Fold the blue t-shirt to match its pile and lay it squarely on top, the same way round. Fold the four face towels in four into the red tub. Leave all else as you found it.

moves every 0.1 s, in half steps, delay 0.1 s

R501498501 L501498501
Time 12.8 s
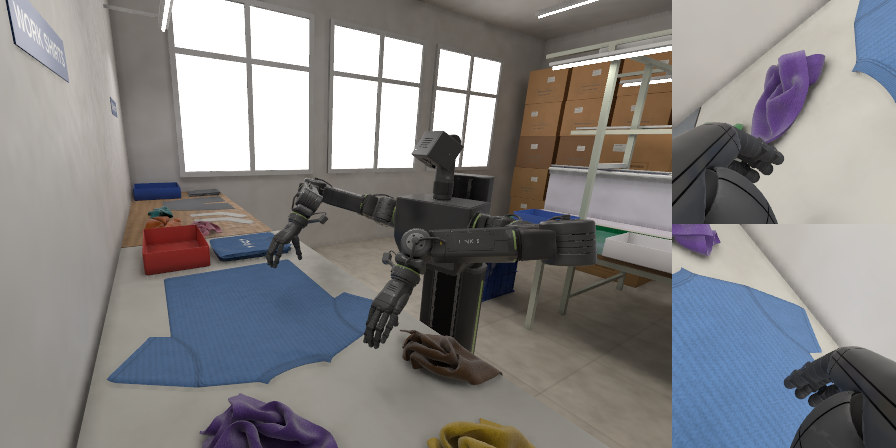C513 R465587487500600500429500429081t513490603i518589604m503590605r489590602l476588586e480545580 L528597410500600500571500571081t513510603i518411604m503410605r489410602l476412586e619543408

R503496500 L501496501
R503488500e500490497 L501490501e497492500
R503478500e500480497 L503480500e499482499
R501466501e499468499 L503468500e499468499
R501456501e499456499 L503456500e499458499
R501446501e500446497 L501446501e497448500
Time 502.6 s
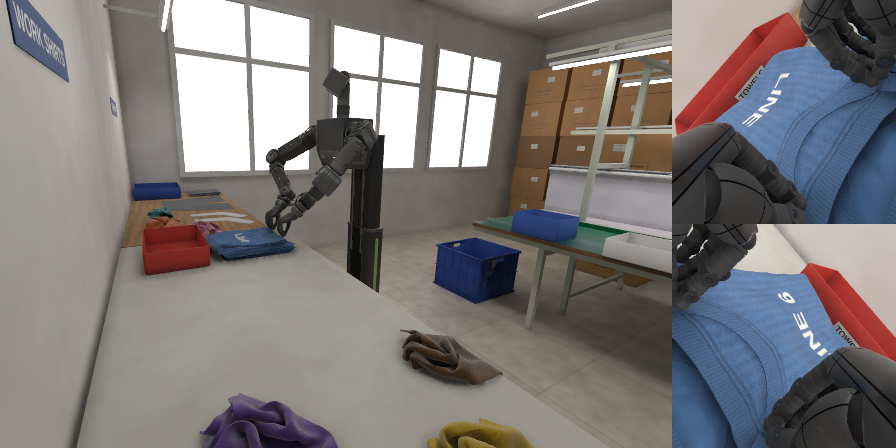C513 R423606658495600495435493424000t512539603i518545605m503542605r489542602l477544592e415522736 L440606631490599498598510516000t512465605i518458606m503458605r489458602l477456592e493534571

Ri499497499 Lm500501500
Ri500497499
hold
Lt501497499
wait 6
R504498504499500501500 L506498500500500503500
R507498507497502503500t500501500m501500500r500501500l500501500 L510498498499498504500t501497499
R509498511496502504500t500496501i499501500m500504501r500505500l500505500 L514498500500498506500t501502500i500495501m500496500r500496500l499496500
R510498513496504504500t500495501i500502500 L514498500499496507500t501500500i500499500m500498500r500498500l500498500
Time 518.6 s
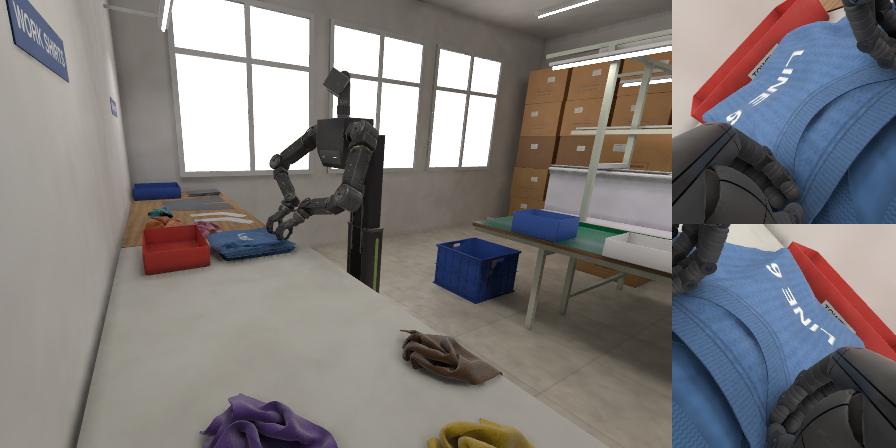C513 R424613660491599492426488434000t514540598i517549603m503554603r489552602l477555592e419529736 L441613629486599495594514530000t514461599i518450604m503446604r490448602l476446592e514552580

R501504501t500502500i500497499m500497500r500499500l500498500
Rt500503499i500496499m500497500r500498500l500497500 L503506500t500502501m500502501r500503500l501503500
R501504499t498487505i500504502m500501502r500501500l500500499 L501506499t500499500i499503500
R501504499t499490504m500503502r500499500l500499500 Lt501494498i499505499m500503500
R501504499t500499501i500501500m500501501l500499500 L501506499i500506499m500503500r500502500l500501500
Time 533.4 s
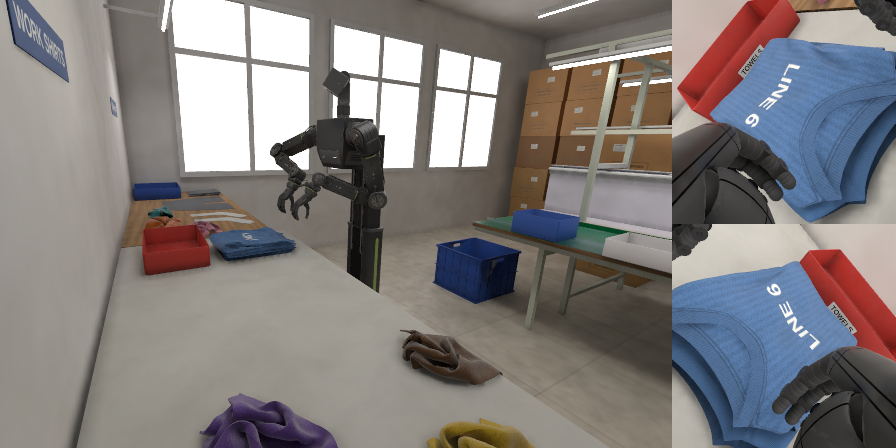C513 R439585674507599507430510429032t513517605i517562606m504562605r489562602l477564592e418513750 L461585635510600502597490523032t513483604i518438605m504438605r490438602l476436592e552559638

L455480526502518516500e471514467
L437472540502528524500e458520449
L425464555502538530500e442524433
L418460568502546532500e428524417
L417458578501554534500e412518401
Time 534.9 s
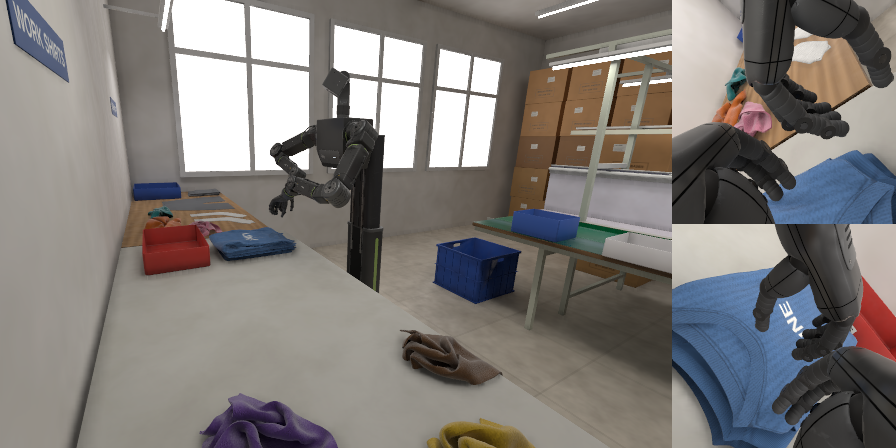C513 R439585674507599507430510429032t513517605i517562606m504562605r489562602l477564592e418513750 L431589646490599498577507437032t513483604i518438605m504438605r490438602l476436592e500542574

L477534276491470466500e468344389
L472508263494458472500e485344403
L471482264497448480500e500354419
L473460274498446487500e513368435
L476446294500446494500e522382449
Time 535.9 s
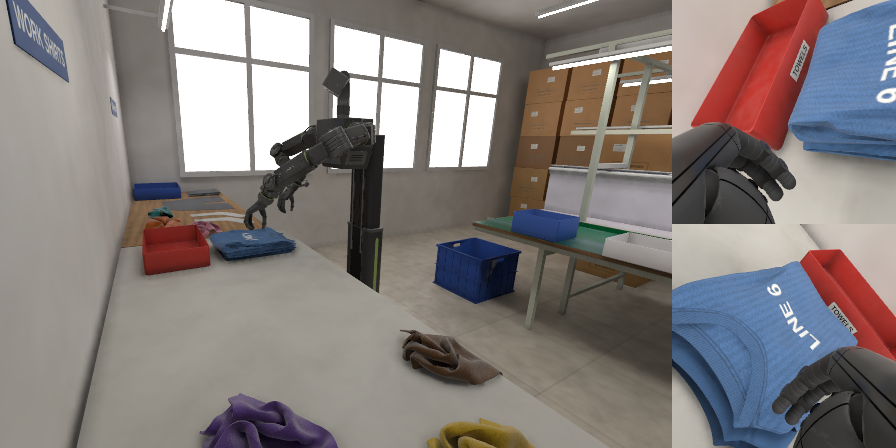C513 R439585673507599507430510429032t513517605i517562606m504562605r489562602l477564592e418513750 L422581571509600499599491488032t513483604i518438605m504438605r490438602l476436592e502496548

Le501490499
hold
hold
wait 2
R497498500
R472486492497498503500t500498500i500501500m500501500r500501500l500502500
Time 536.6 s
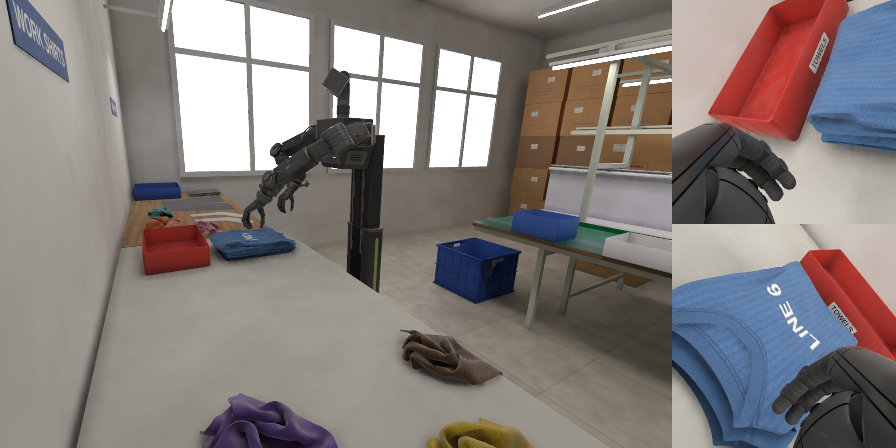C513 R439585674507599507430510429032t513517605i517562606m504562605r489562602l477564592e418513750 L422580568509600499599491491032t513483604i518438605m504438605r490438602l476436592e502495548

R443474481494496506500i500502500m500502500r500502500
R417466473492496509500t500497500l500503500
R410466469492496509500i500502500m500502500r500502500e489460506
R407470469490496510500t500498500i500502500m500502500r500502500l500502500e490464502
R410474469490496507500t500498500r500502500e489468497
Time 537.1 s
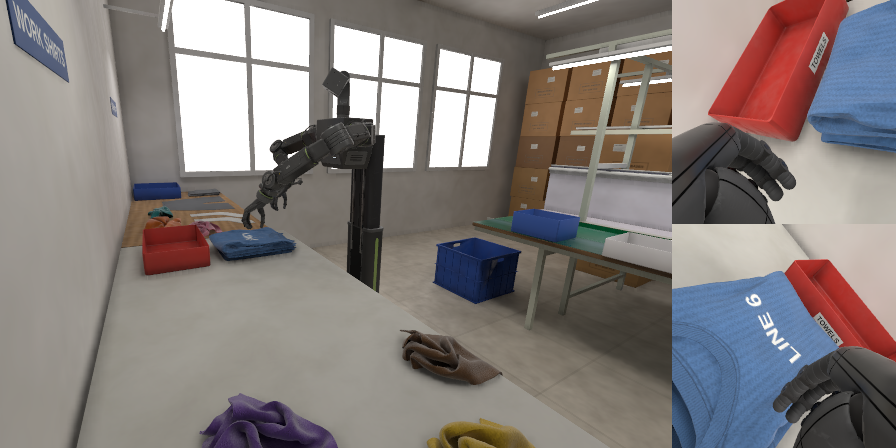C513 R424580668503600503432504427038t512514605i517564606m503564605r489565602l477567592e417507751 L422580568509600499599491491032t513483604i518438605m504438605r490438602l476436592e502495548

R410478469490496507500
R410482469493498507500
R412484468493498507500
R413486469493498507500
R416488469493496507500
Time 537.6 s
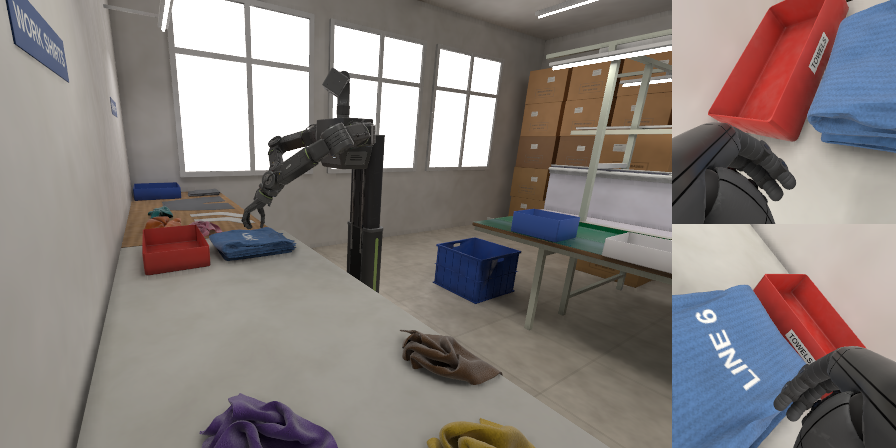C513 R407577663499600498433498426040t512513605i517565606m503565605r489566602l477567592e414503750 L422580568509600499599491491032t513483604i518438605m504438605r490438602l476436592e502495548

R416490469493496507500
R417492471494498506500e481490471
R422494472494498506500
R444496480
R471498489
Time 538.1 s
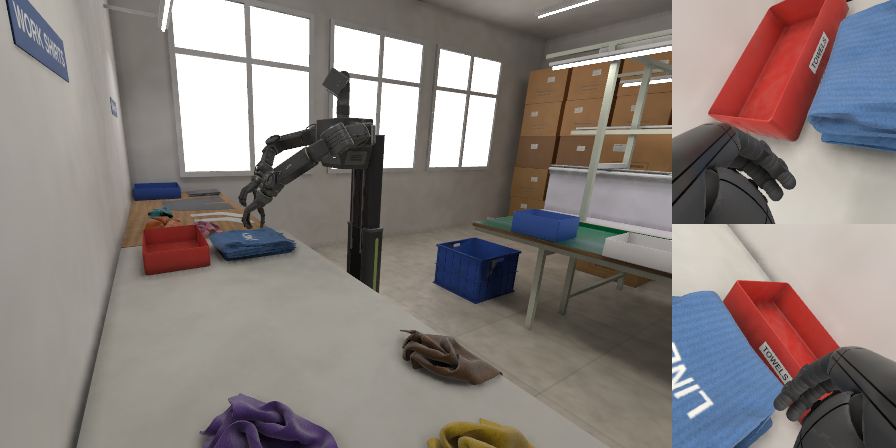C513 R389575656495600494435492424040t512513605i517565606m503565605r489566602l477567592e411501745 L422580568509600499599491491032t513483604i518438605m504438605r490438602l476436592e502495548

R491498497499500501500
hold
hold
hold
B500501500
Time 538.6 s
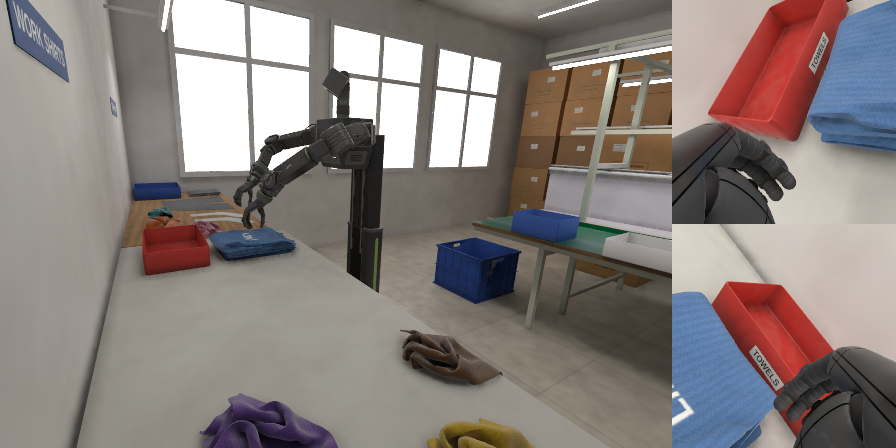C513 R387575655494600493435491424040t512513605i517565606m503565605r489566602l477567592e411501744 L422580568509600499599491491032t513483604i518438605m504438605r490438602l476436592e502495548

B499505500
B497510500
B495516500
B494521500
B493526500
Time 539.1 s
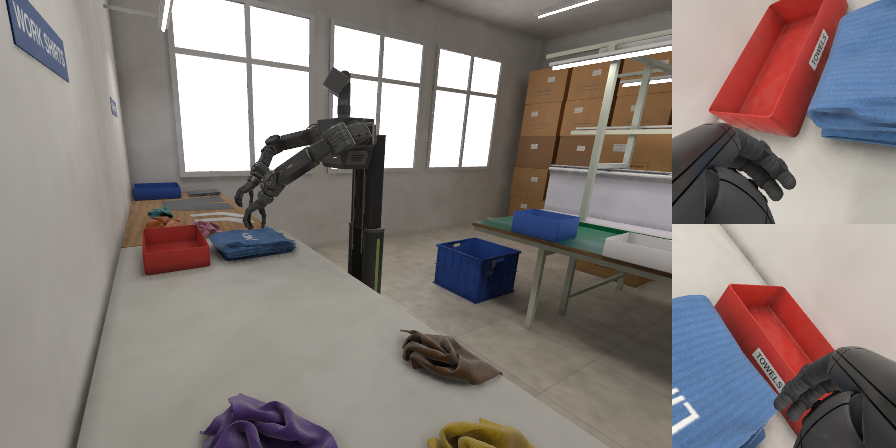C513 R390575652494600493435491424040t512513605i517565606m503565605r489566602l477567592e416501740 L425580565509600499599491491032t513483604i518438605m504438605r490438602l476436592e507495544

B491531500
B490537500
B489541500
B487546500
B486550500
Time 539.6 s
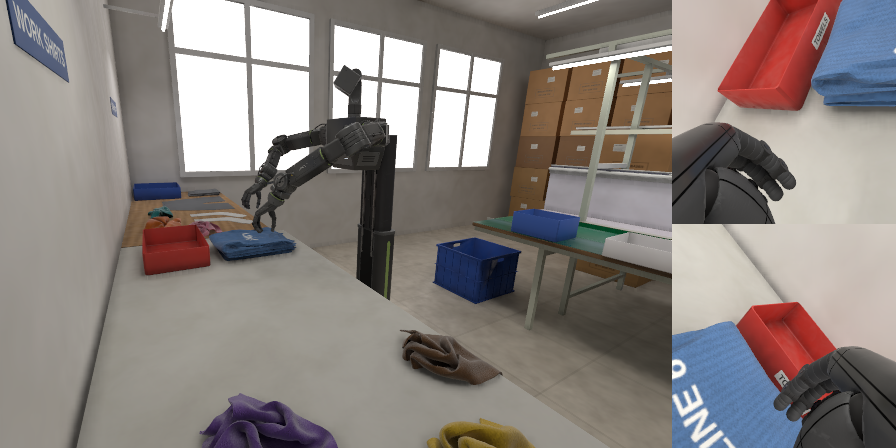C513 R404575639494600493435491424040t512513605i517565606m503565605r489566602l477567592e430501726 L439580552509600499599491491032t513483604i518438605m504438605r490438602l476436592e521495530

B485554500
B484557501
L503500500 B483561501
B482564500
R504498498 B481566500
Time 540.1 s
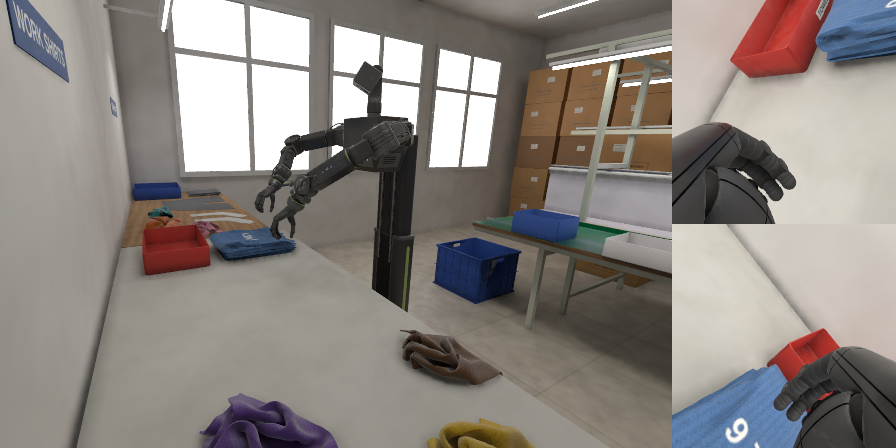C513 R429575615494600493435491424040t512513605i517565606m503565605r489566602l477567592e453501704 L464580528509600499599491491032t513483604i518438605m504438605r490438602l476436592e544495508

B481569500
B480571500
B480573500
B479573500
B479574500
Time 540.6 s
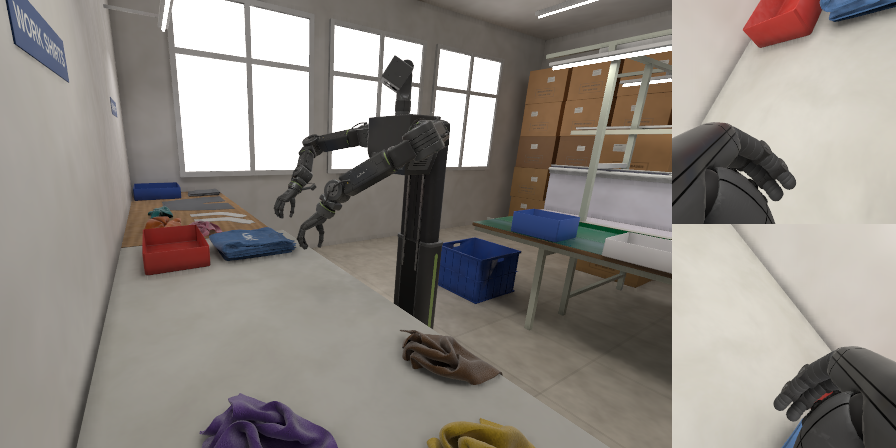C513 R457575589494600493435491424040t512513605i517565606m503565605r489566602l477567592e481501678 L492580502509600499599491491032t513483604i518438605m504438605r490438602l476436592e572495481

B479575500
B480575501
B480574501
B479573500
B480572500
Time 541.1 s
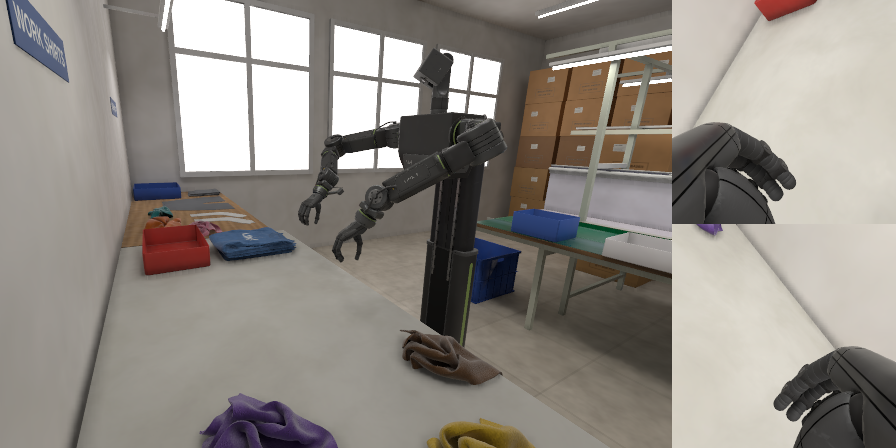C513 R483575563494600493435491424040t512513605i517565606m503565605r489566602l477567592e510501650 L518580476509600499599491491032t513483604i518438605m504438605r490438602l476436592e601495454

B480570500
B481568500
B481566500
B483563500
B483560500
